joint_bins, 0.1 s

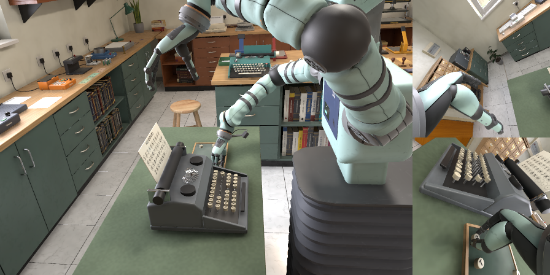R joints 41 66 -67 99 91 -34 -13, 438 -243 22, 0 0 -100, 58 82 0, 4, tips 13 26 104, 13 49 106, 5 37 58. L joints 138 72 -99 97 134 -115 115, 469 239 545, 0 0 -100, -87 -50 0, 81, tips 13 10 103, 18 -89 104, 3 -90 105. Torso joints 321. Base. Camera 306 888 746, 14 -88 -46, -99 -12 -7

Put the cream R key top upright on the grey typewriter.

130 131 129 132 129 126 132 0 128 128 128 128 128 128 128 128 128 128 128 128 128 128 128 128 255 128 128 128 128 128 128 128 128 128 128 128 128 128
